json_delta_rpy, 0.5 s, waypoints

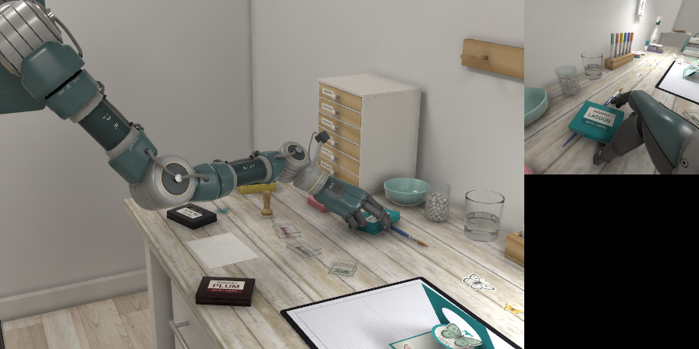R 730 -190 23, 57 11 -82, 36 -92 12, 96, tips 15 -10 124, 24 103 125, 7 104 126, -9 41 66, -22 39 59. Camera -19 -1317 605, 38 86 -33, 91 -41 -1

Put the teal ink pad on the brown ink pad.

{"arm": {"position": {"x": -0.6, "y": -0.3, "z": -3.6}, "rotation": {"roll": -0.1, "pitch": 0.4, "yaw": -0.5}, "thumb": {"thumb_x": 0.1, "thumb_y": 0.0, "thumb_z": 0.0}, "index": {"index_x": -0.1, "index_y": 0.1, "index_z": 0.5}, "middle": {"middle_x": -0.1, "middle_y": -0.3, "middle_z": -0.5}, "ring": {"ring_x": 0.0, "ring_y": 0.0, "ring_z": 0.1}, "little": {"little_x": 0.2, "little_y": 0.1, "little_z": -0.6}}}
